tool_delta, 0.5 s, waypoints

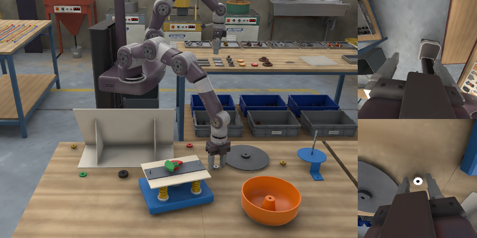R 179 895 1341, 0 100 0, -91 0 -42, 46. L 227 582 2052, 0 100 0, -22 0 -98, 94. Base. Camera 914, 1 45 89, 100 -2 0

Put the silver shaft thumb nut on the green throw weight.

R500500504500500500460 L499501499500500500500 B500500499
